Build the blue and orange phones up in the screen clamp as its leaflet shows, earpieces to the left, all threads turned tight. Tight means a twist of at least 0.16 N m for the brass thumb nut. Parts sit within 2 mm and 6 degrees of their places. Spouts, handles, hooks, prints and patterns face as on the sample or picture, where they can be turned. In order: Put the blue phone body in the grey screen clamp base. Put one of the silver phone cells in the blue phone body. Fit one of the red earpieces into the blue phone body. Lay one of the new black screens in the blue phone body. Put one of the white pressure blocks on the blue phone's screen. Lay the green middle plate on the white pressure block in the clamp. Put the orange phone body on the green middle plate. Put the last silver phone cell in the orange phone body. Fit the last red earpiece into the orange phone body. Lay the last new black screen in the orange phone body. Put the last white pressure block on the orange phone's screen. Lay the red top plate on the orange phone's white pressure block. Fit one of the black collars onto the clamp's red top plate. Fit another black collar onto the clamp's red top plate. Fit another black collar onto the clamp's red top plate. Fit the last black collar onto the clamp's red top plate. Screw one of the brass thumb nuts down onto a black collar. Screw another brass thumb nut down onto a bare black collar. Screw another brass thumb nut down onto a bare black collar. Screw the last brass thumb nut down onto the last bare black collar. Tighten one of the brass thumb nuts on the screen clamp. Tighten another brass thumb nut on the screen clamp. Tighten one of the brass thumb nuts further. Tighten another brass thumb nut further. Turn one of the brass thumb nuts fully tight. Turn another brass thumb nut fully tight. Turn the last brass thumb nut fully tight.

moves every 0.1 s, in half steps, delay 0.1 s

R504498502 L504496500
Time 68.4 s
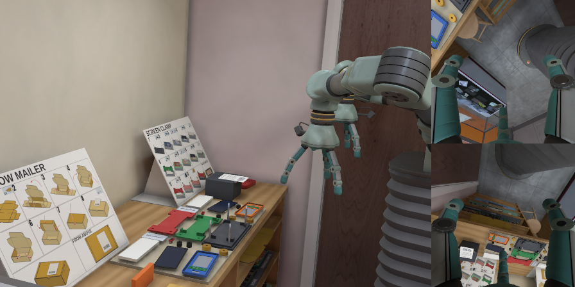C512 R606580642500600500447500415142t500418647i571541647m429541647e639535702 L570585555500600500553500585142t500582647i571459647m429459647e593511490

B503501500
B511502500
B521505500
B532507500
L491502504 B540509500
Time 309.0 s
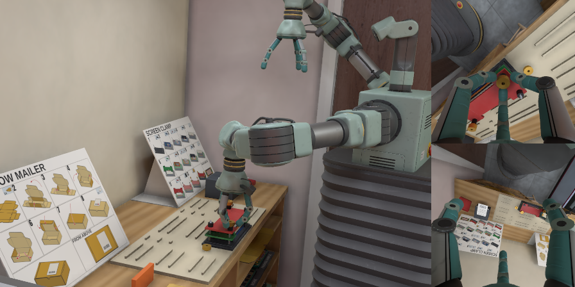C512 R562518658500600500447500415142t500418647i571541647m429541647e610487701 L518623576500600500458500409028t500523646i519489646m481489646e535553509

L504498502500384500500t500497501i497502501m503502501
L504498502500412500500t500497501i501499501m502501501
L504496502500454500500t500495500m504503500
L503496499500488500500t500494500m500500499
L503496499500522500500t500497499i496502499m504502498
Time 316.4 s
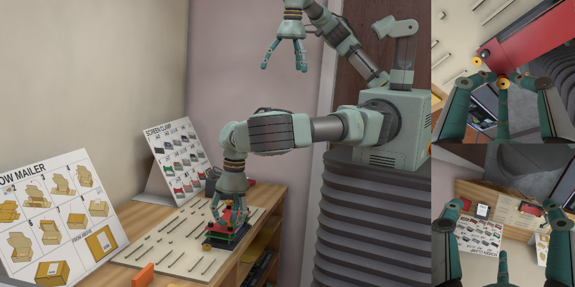C512 R562518658500600500447500415142t500418647i571541647m429541647e609487701 L518623576500600500526500596025t500521646i518490645m482490646e534547509

Lt500495500i497502500m504502500
L502496501500486500500t500499499i496502500m505503500
L502498501500502500500t500500499i496502500m500501499
L502498501500506500500t500493497i495503497m507504496
L504498502500516500500t500484493i485509491m517510490
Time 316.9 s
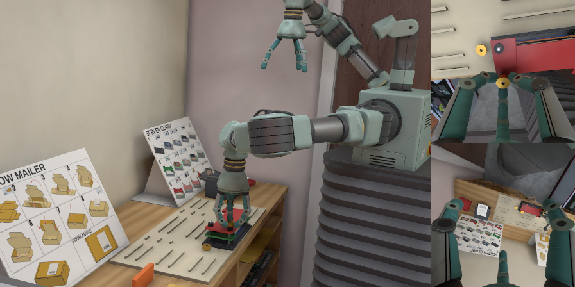C512 R562517658500600500447500415142t500418647i571541647m429541647e609487701 L518623576500600500493500600021t500519647i516491647m484490648e534548509

L504498502500528500500t500478489i478513485m525515484
L504496502500548500500t500483492i482511489m520513488
Re497502496 L504496500500562500500i484512489e497490505
L504496500500562500500t500482491i484514488m522512486
L504496500500550500500t500480489i482517486m525512484
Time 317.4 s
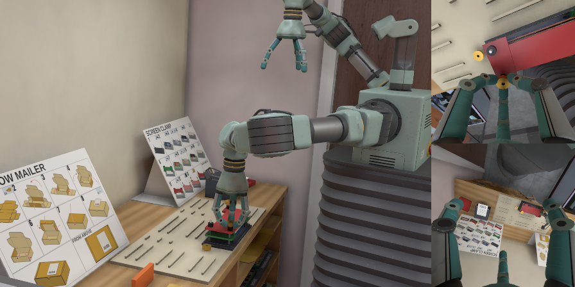C512 R561518658500600500447500415142t500418647i571541647m429541647e609487701 L518623576500600500514500599018t500517646i513489646m485492646e534548509

L504496500499528502500t500478488i482521485m529511482
Lt500477487i482523484m531511480
L504496500500504500500i483524484m531510480
L504496500500502500500i484525484m531509480
hold
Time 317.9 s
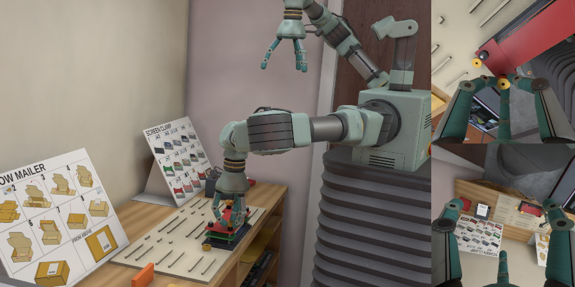C512 R562517658500600500447500415142t500418647i571541647m429541647e610487701 L518623576500600500541500591018t500517646i510486645m484495646e534547510

Lt499477487i485527484m531508481
L504496500500512500500
L503496499500522500500t499477487i485528483m531507481
L502496501499530502500
L498494504499530502500t499477487i483530482m527505484
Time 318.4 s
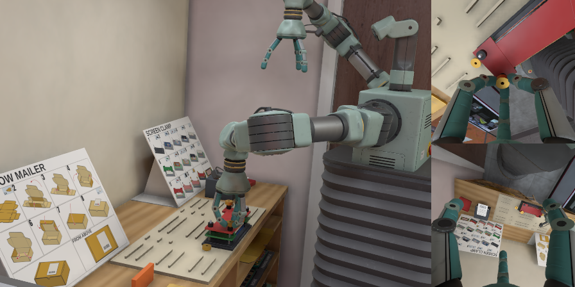C512 R562517658500600500447500415142t500418647i571541647m429541647e609487701 L518624576500600500544500590017t500517646i512486645m486495645e534547509

L497494505499522502500
Lt499476487i483532481m526502485
Lt499477487i484532481m525502486
hold
Lt499477487i484533480m525500486
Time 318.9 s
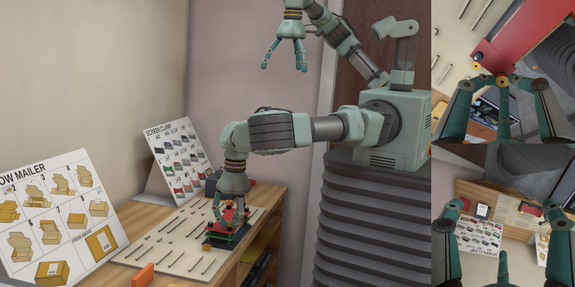C512 R562517658500600500447500415142t500418647i571541647m429541647e609487701 L519624575500600499557500582016t500517646i513486646m488496645e534547509

L499496506502504501500
L499496506502512501500
L499496506502522501500t499476486m526499486
L498496504499530502500t499477487i478526480m528500485
L496494503499530502500t499480489i474512484m529503484
L488496501501520503500i480492494m523511485
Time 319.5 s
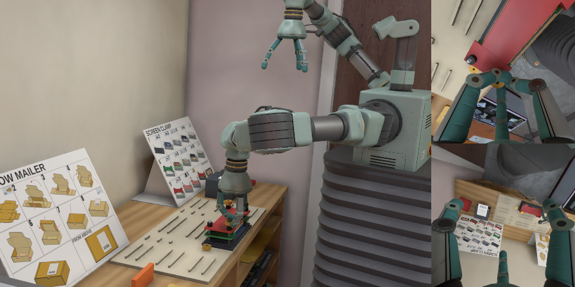C512 R562517658500600500447500415142t500418647i571541647m429541647e609487701 L520623576501600499568500574007t500507642i510514636m494491643e534547510

Lt500489494m518511487
L487500504501504503500i480492494
Lm517515486
Lt500490494i479493493m517515486
Lt500490494m518513486
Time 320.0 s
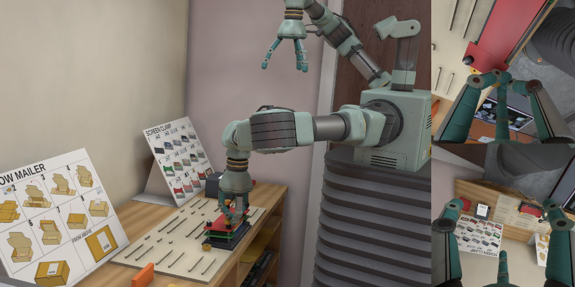C512 R562517658500600500447500415142t500418647i571541647m429541647e609487700 L520623576501600500573500568000t500502641i510513638m496496642e534546510

Lt500492496i484498494m514509490
L490500502t500497498i495499498m505503497
L495498502t500504500i502497501m498498500
L496494503t500508501i506494502m495495501
L496488503t500517503i511487505m486490502
L496482503t500521504i510481507m483488503
L499480502t500520503i510482507m483489502
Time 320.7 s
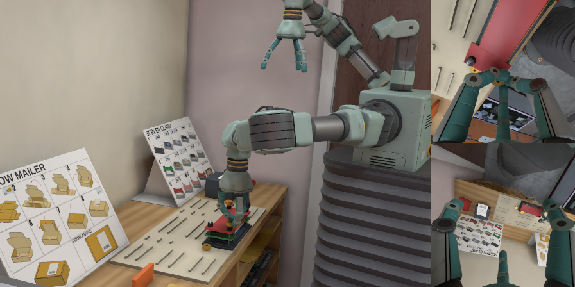C512 R561518658501600500447500415142t500418647i571541647m429541647e609487701 L520623576500600500573500568014t500513643i516510639m488494644e534546509

L502482501t500508502i506480505m492496502
L499486502t500500501i502489502m499500501
L497490501i499495500
L495494502i499500500m502502500
Lt500499500
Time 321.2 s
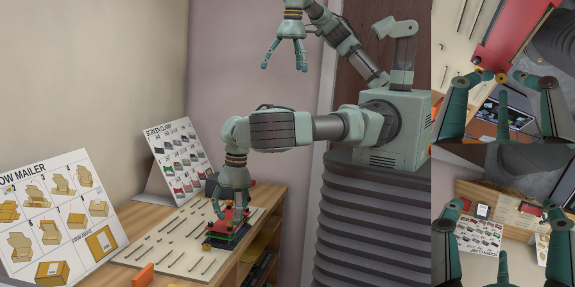C512 R562517658500600500447500415142t500418647i571541647m429541647e609487701 L519620576500600500573500569039t500527647i524486646m476486647e534545509

hold
hold
hold
L504496500
hold
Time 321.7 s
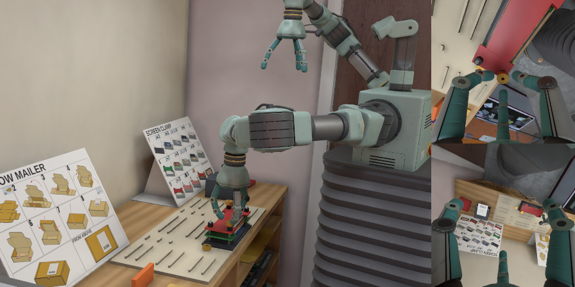C512 R562517658500600500447500415142t500418647i571541647m429541647e609487701 L518619576500600500573500569037t500526647i523487646m477487646e534545509

hold
hold
L500490500500482500500t500498499i497502499m503501499
L496486498500460500500t500494498i493504497m507504497
L489484495500424500500t500498499i498501499m502501499
L484486492500394500500t500501501i502499501m499499501e502500496
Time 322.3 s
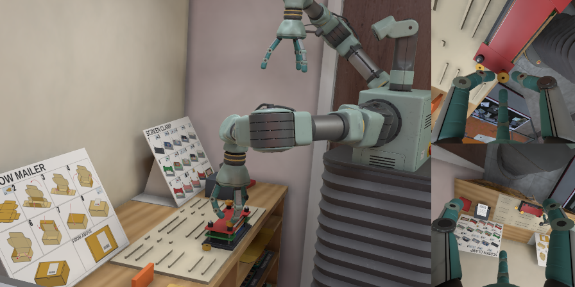C512 R562517658500600500447500415142t500418647i571541647m429541647e609487701 L518618576500600500565500576032t500524646i520488645m479488645e534545509

L482488491500372500500e502502496
L480490490502366501500e502500501
L480494490499364502500
L480494490499364502500
L480494490500362500500
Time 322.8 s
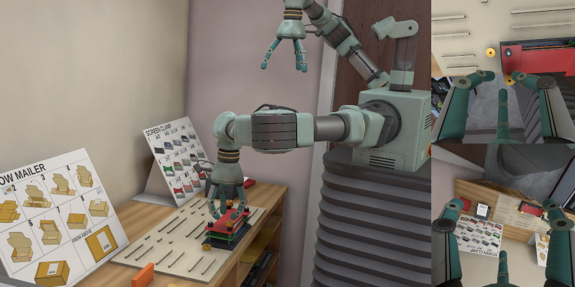C512 R562518658500600500447500415142t500418647i571541647m429541647e610487701 L513617574500600500477500597034t500525647i522487646m479487646e535546508

L480496490502362501500
L480498490502362501500
L480500490499364502500
L480504490500364500500
L479506492500364500500e495506506
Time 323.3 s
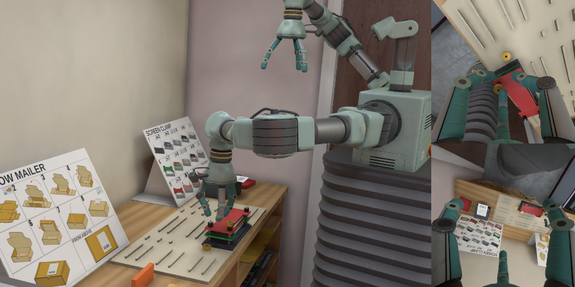C512 R562517658500600500447500415142t500418647i571541647m429541647e610487701 L508616571500600500403500525034t500525647i522487646m478487646e536548507

L479512492500362500500e496506504
L479520492500368500500e495506506
L486538493500392500500
L490552493499422502500
L497562496499456502500
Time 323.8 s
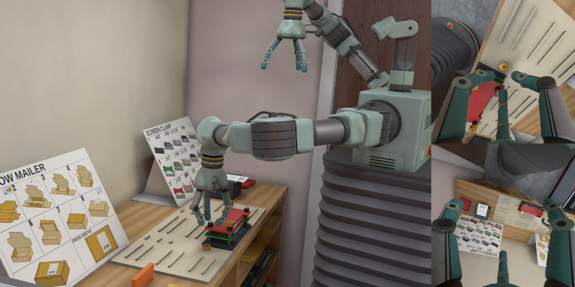C512 R562518658500600500447500415142t500418647i571541647m429541647e610487701 L503620569500600500424500435034t500525647i522487646m478487646e535550508

L501560498
L502544501
L502524501
hold
hold
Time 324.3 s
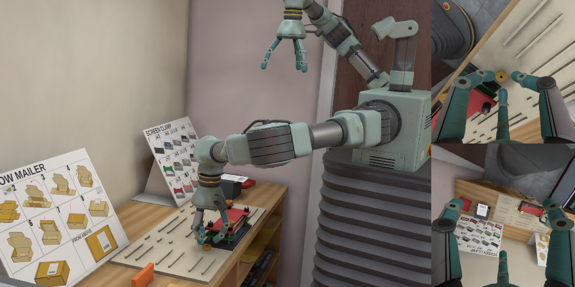C512 R562517658500600500447500415142t500418647i571541647m429541647e610487701 L502633569500600500444500417034t500525647i522487646m478487646e534554509

hold
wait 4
L504506500
L504516500
L504522500501498498500
L502522501
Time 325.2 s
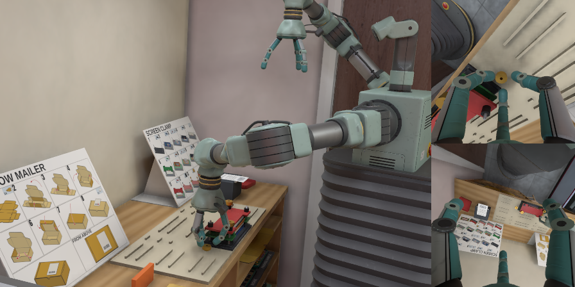C512 R562517658500600500447500415142t500418647i571541647m429541647e610487701 L502635569500600500444500417034t500525647i522487646m478487646e534554509

L502516501
L502510501
hold
hold
hold
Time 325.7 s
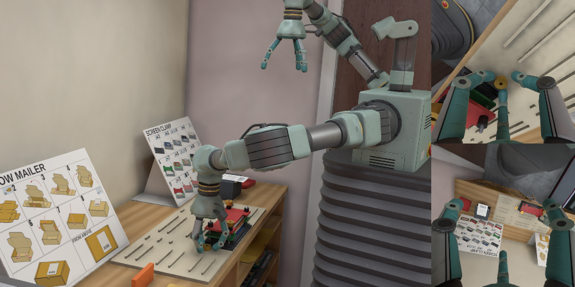C512 R562517658500600500447500415142t500418647i571541647m429541647e610487701 L502639569501600500444501417034t500525647i522487646m478487646e534556510

Lt500495500i496502500m504502500
hold
Lt500495500i496502500m504502500
Lt500495500i496502500m504503500
Lt500495500i496502500m501501500
Lt500495500i501500500m499500500
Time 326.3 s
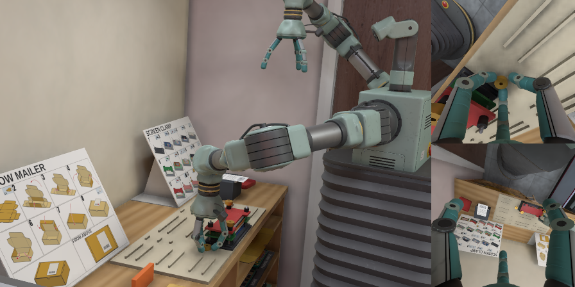C512 R562517658500600500447500415142t500418647i571541647m429541647e610487701 L502639569501600500444501417025t500519647i519489647m482489647e534556510

Lt500495500i501499500
Lt500499499i497501499m503501499
Lt500497498i492504497m507504497
Lt500494496i488507495m511506495
Lt500492496i488507494m512506494
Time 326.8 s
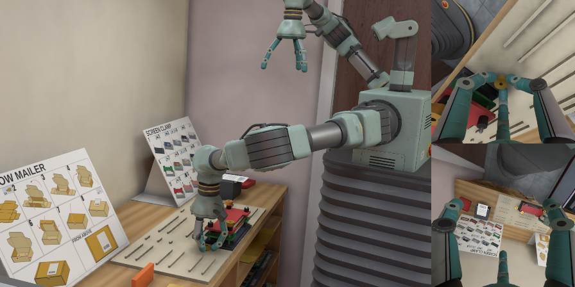C512 R562517658500600500447500415142t500418647i571541647m429541647e610487701 L502639569501600500444501417021t500514646i518490647m482490647e534556510

Lm511505495
hold
hold
L504492502
L504486502
L502472501
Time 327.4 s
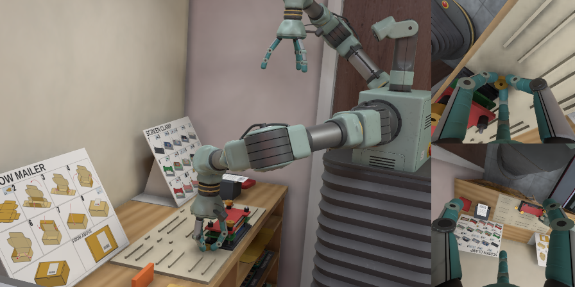C512 R562517658500600500447500415142t500418647i571541647m429541647e610487701 L502639569501600500444501417019t500513645i517491646m483491646e534556510

L502456501499498502500
L504436504499484502500
L507426513500464500500
L509430522500436500500
L513442529500414500500e487484513
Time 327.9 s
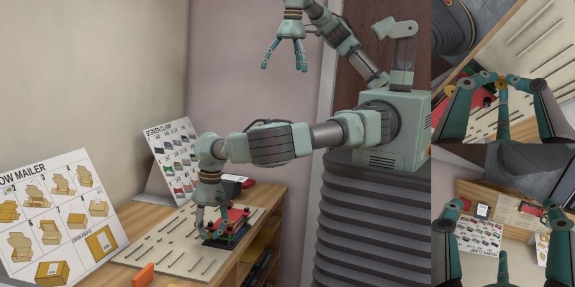C512 R562517658500600500447500415142t500418647i571541647m429541647e610487701 L502630569500600500449500414019t500513645i517491646m483491646e534553509

L513454533500402500500
L512458535500398500500
L513462533500400500500
L513470531500406500500
L512488521500430500500
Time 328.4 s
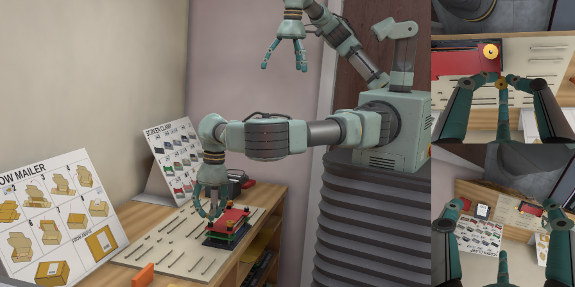C512 R562517658500600500447500415142t500418647i571541647m429541647e610487700 L504618577500600500523500403019t500513645i517491646m483491646e532551512

L507506513500456500500
L504512506500480500500
L503510504
hold
hold
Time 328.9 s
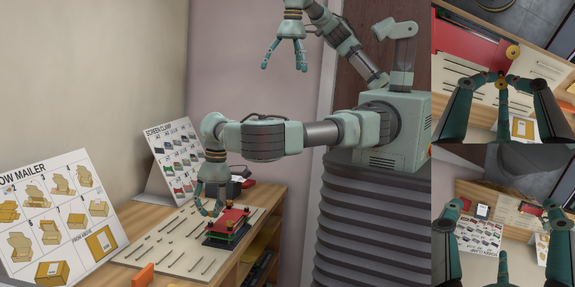C512 R562517658500600500447500415142t500418647i571541647m429541647e610487700 L505618580500600500555500417019t500513645i517491646m483491646e530552514

hold
Lt500494497i488506494m511505495
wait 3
L502500501
L502502501
L502504501
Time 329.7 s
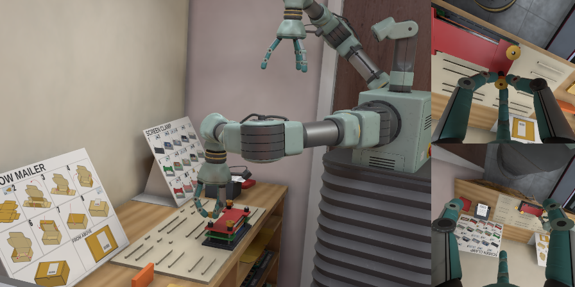C512 R562517658500600500447500415142t500418647i571541647m429541647e610487700 L505619580500600500555500417018t500513645i517491646m483491646e530552514

L504504502
L504504502
L504504502
L502504501
L503504499
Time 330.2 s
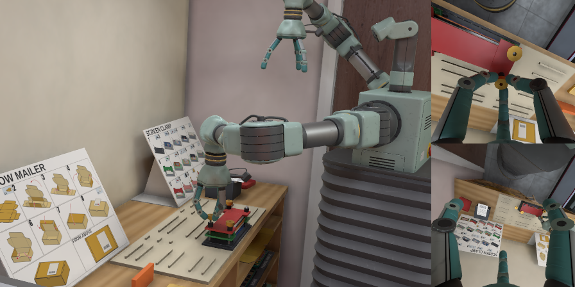C512 R562517658500600500447500415142t500418647i571541647m429541647e610487700 L505621580500600500555500416018t500513645i517491646m483491646e530553515

L503504499
L503504499
hold
L504500500
hold
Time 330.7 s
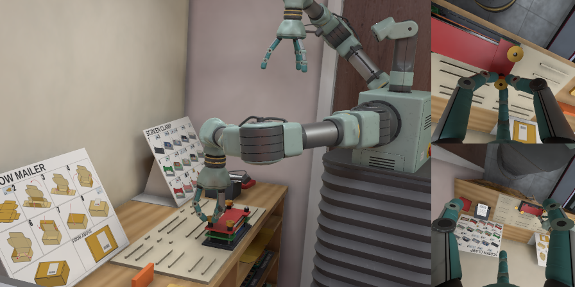C512 R562517658500600500447500415142t500418647i571541647m429541647e610487700 L505622580500600500555500417018t500513645i517492646m483491646e530553515

Lt500495498m512505495
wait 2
L503498499502524501500t500494497i485506493m514506493
L501498498500550500500m515507493
L500498500500586500500
L498498499499612502500e495486506
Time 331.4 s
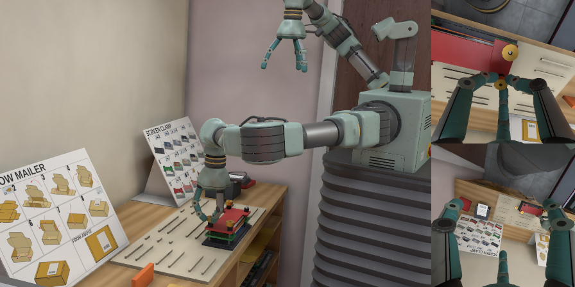C512 R562517658500600500447500415142t500418647i571541647m429541647e610487700 L505622580500600500538500408018t500512645i517491646m483491646e530553514

L497498501500628500500
L497496501500632500500m516505493
L498496504498634499500
L498496504499634502500
L500496504499634502500
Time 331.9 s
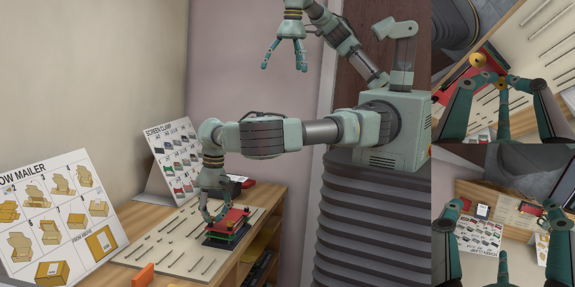C512 R562518658500600500447500415142t500418647i571541647m429541647e610487700 L504622580500600500443500418018t500513645i516492646m482492646e530551515

L500496504500634500500
Re495502497 L502496505498634499500e491484513
L504496506498632499500
L504496506500632500500
L506498505500634500500
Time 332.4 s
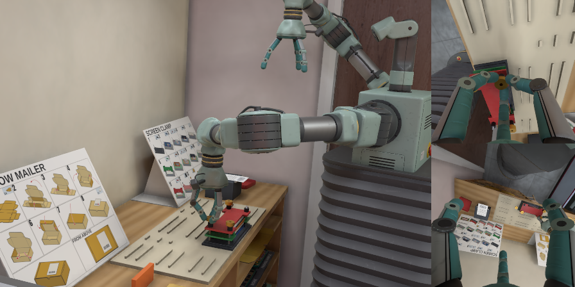C512 R562517658500600500447500415142t500418647i571541647m429541647e610487701 L503622581500600499400500509018t500513645i517492646m483492646e528548517

L506496505500634500500
L507496504499634502500e496484509
L507496504500634500500
L510496503500634500500
L510496503500632500500
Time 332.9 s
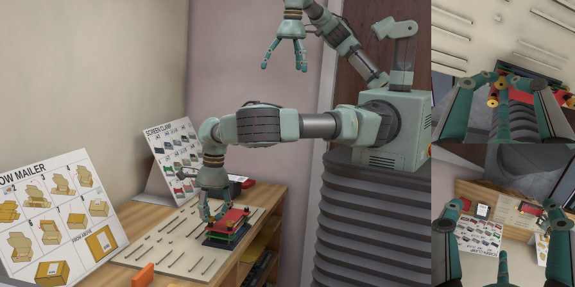C512 R562517658500600500447500415142t500418647i571541647m429541647e610487701 L504622582500600500459500591018t500513645i517492646m483492646e528545518

L509496500500632500500
L510496498498634499500
L510496498498634499500e498486504
L508496497500634500500e498482508
L509496496500632500500i484505493
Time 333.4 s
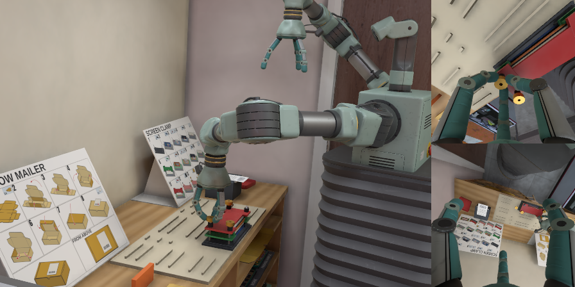C512 R562518658500600500447500415142t500418647i571541647m429541647e609487701 L505622582500600499559501581018t500513645i517492646m483492646e528543518

L507496495500632500500
L505496494500634500500e500500500
L504496496498634499500t500494498i483505492e499502497
L503496495499630502500m516505493
L503498495499610502500
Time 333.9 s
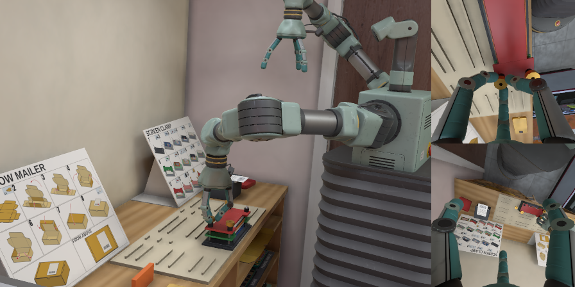C512 R562517658500600500447500415142t500418647i571541647m429541647e610487700 L505622581499600500600501500018t500513645i517492646m483492646e528541517

L502498496500584500500
L501496498498548499500m516505492
L503496499
hold
hold
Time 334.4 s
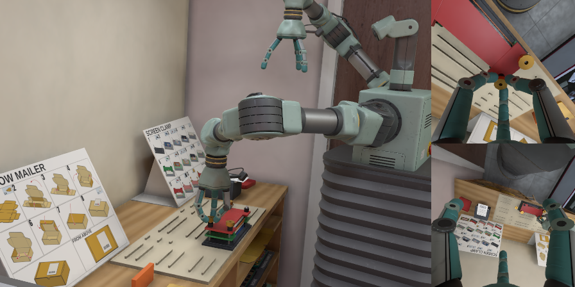C512 R562518658500600500447500415142t500418647i571541647m429541647e609487701 L505622580500600500583500444017t500512646i517491646m483491646e529540517

L503496499500500500500
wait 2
L503498499500492500500t500496498i488505494m513504494
L503498499500482500500t500499499i496502498m504501498
L504496502500464500500t500501500i501500500m499500500
L504496502499442502500t500502500i501498500m498499500
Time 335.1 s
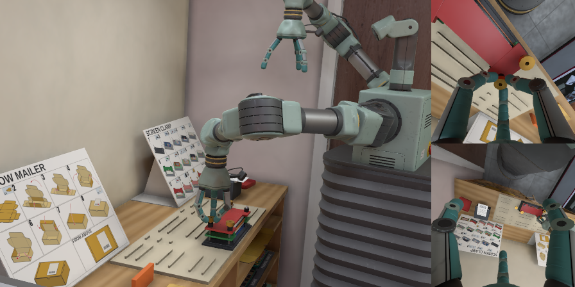C512 R562517658500600500447500415142t500418647i571541647m429541647e609487701 L505622580500600500586500450019t500513646i518491647m483490646e529540517

L504498504501412503500t500503500i502498500m497499500
L504498506501386503500t500504500i502497500m496498500e496504509
L502498505502370501500t500512500i507495499m494496500
L500496504500364500500t500511501i504496500m496497500
L498494504500362500500i502498500
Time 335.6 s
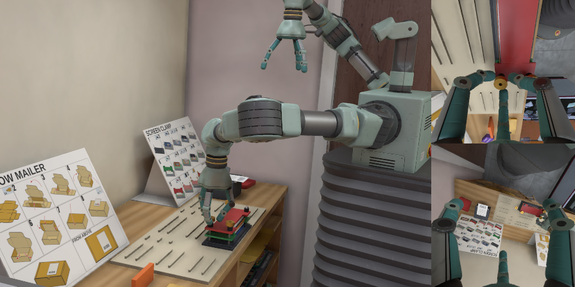C512 R562518658500600500447500415142t500418647i571541647m429541647e610488700 L505623581499600500599501515029t500519646i522488646m478488646e528542518

L499496502500362500500
L498498499502362501500
L499498497502362501500t500501500
L501498498502362501500
L503496499502362501500e499506502
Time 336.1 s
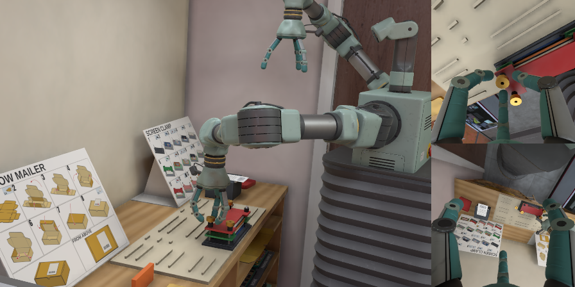C512 R562517658500600500447500415142t500418647i571541647m429541647e610488700 L504623581500600500532500595039t500527647i524486646m476487646e528545517

L503496499502362501500
L503496499500364500500
L504498500500364500500
L504498502500362500500
L502496501502362501500
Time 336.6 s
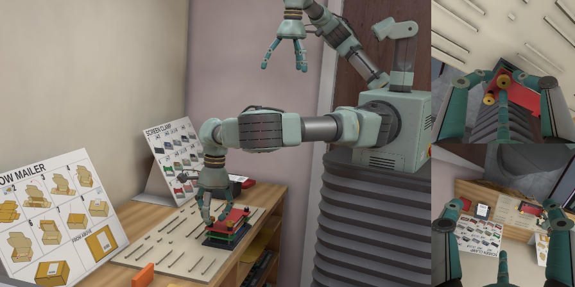C512 R562517658500600500447500415142t500418647i571541647m429541647e610488700 L504622581500600500424500565039t500527647i524486646m476487646e529547516

L502496501500362500500
L503496499500362500500
L504498502500362500500e497510505
L504498502499364502500
L504496502499364502500t500496500i497502500m503501500
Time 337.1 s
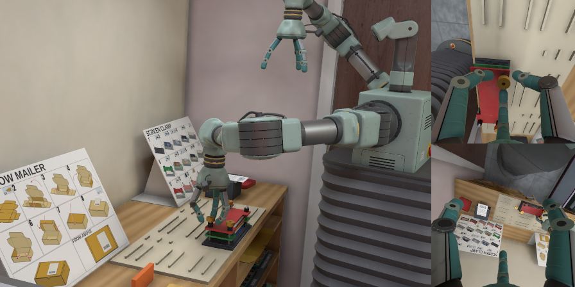C512 R562517658500600500447500415142t500418647i571541647m429541647e610488700 L504623581500600500407500463039t500527647i524486646m476487646e529551516

L504498500500364500500t500497499i497502499m503501499
L503496499502362501500t500494498i492505497m508504497
L503496499502362501500t500499500i499500500m500500501e499506502
L502496501500366500500t500497499i497502499m503502499
L502496501500386500500t500500501i501500502m499500502
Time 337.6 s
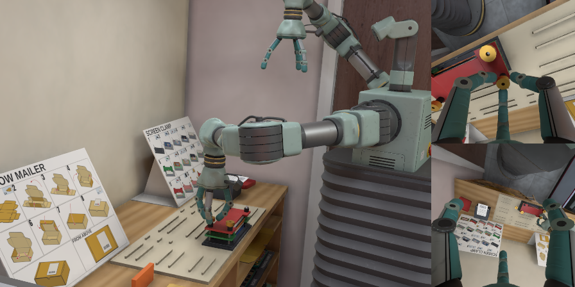C512 R562517658500600500447500415142t500418647i571541647m429541647e609487701 L504622581500600500479500402028t500522645i518489645m481489645e530553515

L504498502500414500500t500497501i498501501m503501501
L504498502500454500500i498501501m502501501
L504496500500488500500t500496500i496502500m504502500
L503496499500524500500t500495500i496502500m504503500
L503496499500552500500t500495500i496502500m500501500
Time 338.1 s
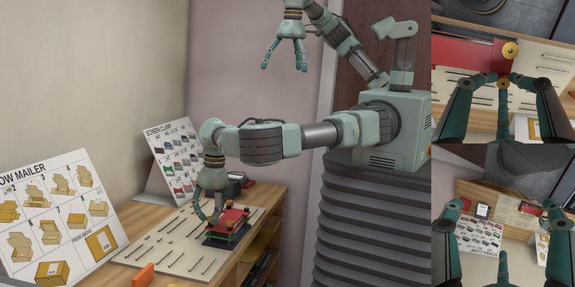C512 R562517658500600500447500415142t500418647i571541647m429541647e609487701 L504622581500600500535500406023t500519646i516490646m482490647e529554516

L504498502500586500500t500499500i499501500m502501499
L504498502499610502500t500496497i494505496m508504496
L502498501499626502500t500493496i491507494m513506494
L502498501500630500500t500492496i490507494m513506494
L503496499500632500500t500491496i490508495m514506494e496482504
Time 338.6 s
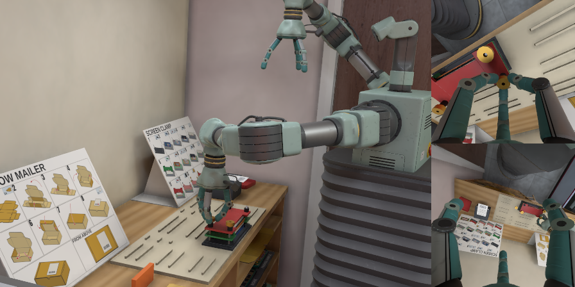C512 R562517658500600500447500415142t500418647i571541647m429541647e609487701 L504623581499600500461500408019t500517646i514491646m483491646e529553516

L504496500500632500500t500490495i488508493m514507493
L504496500500632500500
L504496500498632499500
L504496502498632499500i489508494
L504496502499632502500
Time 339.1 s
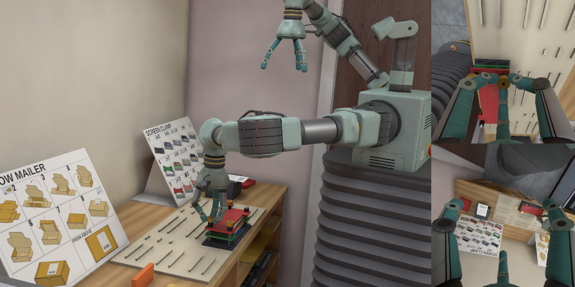C512 R561518658500600500447500415142t500418647i571541647m429541647e610487701 L504623581500600500401500487019t500517646i514491646m484491646e529550516

L504496502500630500500
L504496500500630500500
Re495502497 L504496500500632500500e496484507
L504496500500632500500
L504496500500632500500
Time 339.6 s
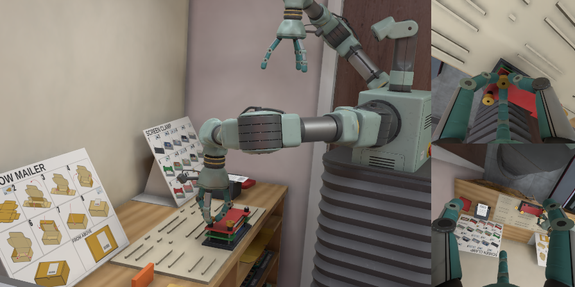C512 R562517658500600500447500415142t500418647i571541647m429541647e610487701 L504623581500600500438500579019t500518646i515492646m485491646e529548516

L504496500500632500500
L504496500500632500500
L504496500499632502500
L504496500499630502500
L504496500498632499500e494482513
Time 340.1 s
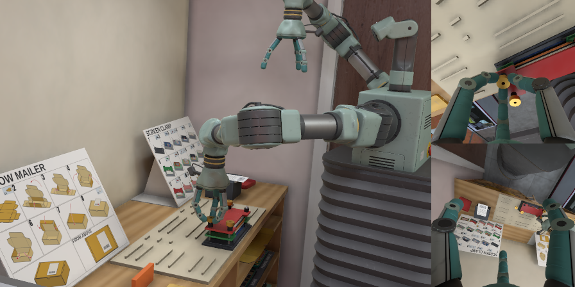C512 R562518658500600500447500415142t500418647i571541647m429541647e609488701 L504623581499600500536500593019t500518646i515492646m485491646e529545517

L504496500498632499500
L504496500498632499500
L504496500500630500500
L504496500500632500500i487508493m511507494
L504496500500632500500
